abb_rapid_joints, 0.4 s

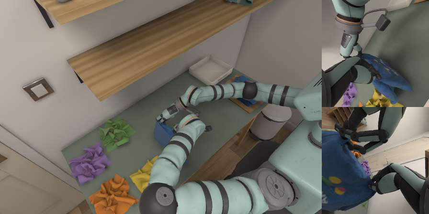R joints 84 6 -52 70 71 -56 -3, 543 230 984, 40 23 -89, 6 96 28, 0, tips 17 36 104, 18 49 106, 3 47 103. L joints 118 88 -106 138 94 -73 87, 410 231 984, -16 10 -98, -97 17 18, 0, tips 11 -49 100, 17 -37 101, 3 -57 105. Torso joints 216. Base. Camera 127 509 1720, 52 -35 -78, -63 -78 -7
T_ROB_R: MoveAbsJ [83.6,6.4,-51.6,69.9,71.4,-55.7,-2.8], vmax, fine, tool0;
T_ROB_R: g_MoveTo 0.0;
T_ROB_R: Set_thumb [16.6,36.1,103.8];
T_ROB_R: Set_index [17.5,49.1,106.2];
T_ROB_R: Set_middle [3.4,47.3,103.5];
T_ROB_L: MoveAbsJ [117.6,88.3,-105.9,137.9,94.3,-72.7,86.8], vmax, fine, tool0;
T_ROB_L: g_MoveTo 0.0;
T_ROB_L: Set_thumb [11.0,-48.9,99.9];
T_ROB_L: Set_index [17.1,-36.9,100.7];
T_ROB_L: Set_middle [2.9,-56.6,104.8];
Set_torso [216.2];
Set_base [0.0,0.0,0.0];

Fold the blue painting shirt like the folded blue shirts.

T_ROB_R: MoveAbsJ [79.3,9.9,-51.7,73.3,74.4,-55.5,-5.9], vmax, fine, tool0;
T_ROB_R: g_MoveTo 0.1;
T_ROB_R: Set_thumb [18.0,67.4,84.8];
T_ROB_R: Set_index [16.0,22.9,92.7];
T_ROB_R: Set_middle [3.9,39.9,99.3];
T_ROB_L: MoveAbsJ [114.8,80.6,-106.4,139.1,87.0,-74.2,97.5], vmax, fine, tool0;
T_ROB_L: Set_thumb [17.4,-70.0,85.3];
T_ROB_L: Set_index [16.3,-27.2,95.2];
T_ROB_L: Set_middle [4.3,-45.1,100.8];
Set_base [0.1,0.0,0.0];
